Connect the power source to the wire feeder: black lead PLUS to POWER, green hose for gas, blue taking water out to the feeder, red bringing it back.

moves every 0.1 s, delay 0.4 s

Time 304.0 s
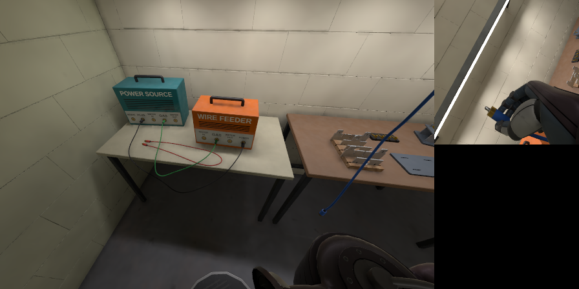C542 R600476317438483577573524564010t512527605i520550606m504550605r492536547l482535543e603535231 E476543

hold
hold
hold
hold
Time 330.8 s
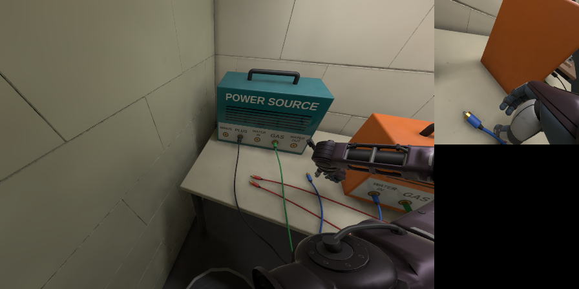C542 R600615335499598519600500501023t512522604i520557605m505557605r492534555l482533550e603537275 E476543

R499500500500500499500
R500499499
hold
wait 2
R499509506500501500500
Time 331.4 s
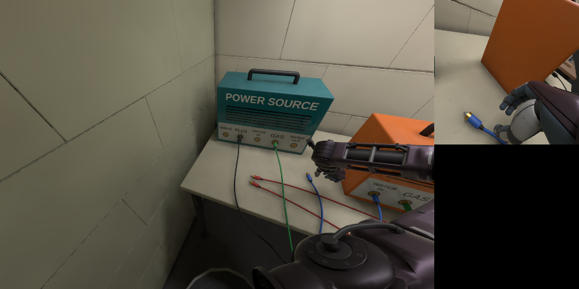C542 R600615335500598519600500501023t512522604i520557605m505557605r492534555l482533550e603537276 E476543

R498520512
R498529517500502500500
R499532517501502500500
R499530512501502500500
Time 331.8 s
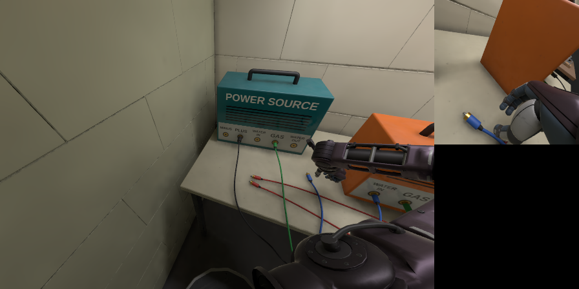C542 R601615335500598519600500501023t512522604i520557605m505557605r492534555l482533550e603537276 E476543

R499524507
R498515503
R499508501
R499503500
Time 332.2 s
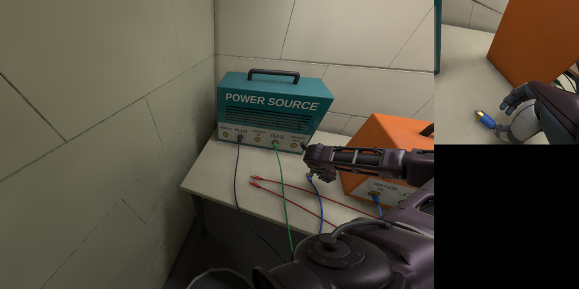C542 R600625341500598519600500498023t512522604i520557605m505557605r492534555l482533550e602546283 E476543

hold
hold
Rt500504501i500494500m500496501
hold
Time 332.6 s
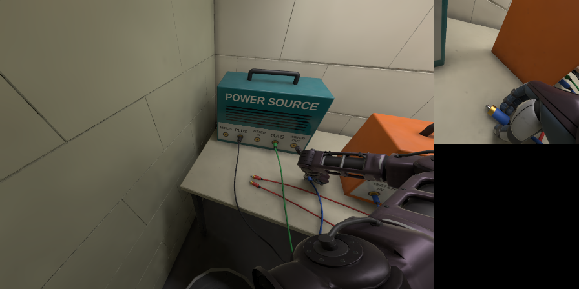C542 R600633343500598519600500497023t512522604i520557605m505557605r492534555l482533550e600551286 E476543

Rt500505500i500494500
Rt500506500i500494500m500495500
Rt500502499i500499499m500495500
Ri499499499m500495500
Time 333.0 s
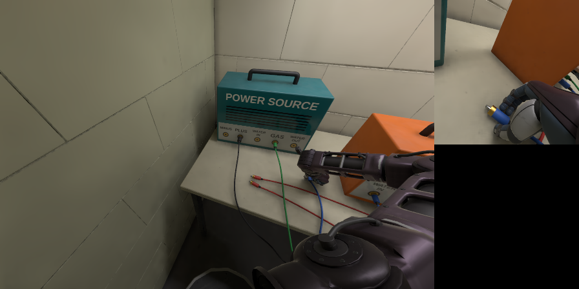C542 R601633343501598520600500497019t512523605i520554606m505555605r492534555l482533550e600551286 E476543

Rt501507498i499495499m500499500
Rt502515496i499492498m500497498r500501499l500500498
Rt503523493i498488497m499494497r500500497
Rt503524491i498488495m499491496
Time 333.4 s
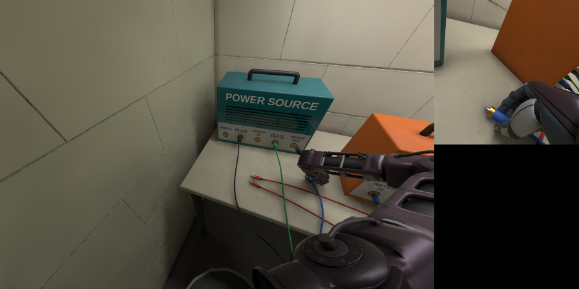C542 R601633343501598520600500497013t512525605i521551606m505551605r492534555l482533550e600551286 E476543

R498497500r500500498l501500498
R498489501500500501500t503522491i497487495r500500498
R498479504501501504500r500500498l501500498
R497471508503502508500r500500498l500500498
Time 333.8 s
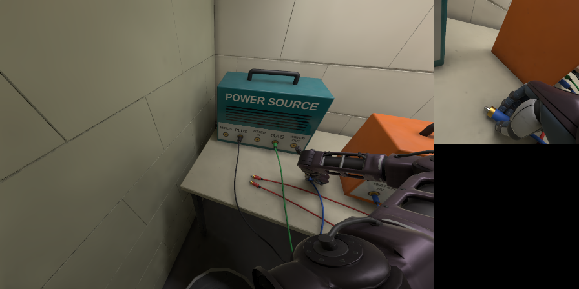C542 R600633343501598520600500497010t512527605i521550606m505551605r492534553l482533549e600551286 E476543

R495469513505503513500
R493470520507504517500t503521492r500500498l500500498
R491477524508506521500
R490485528509507524500
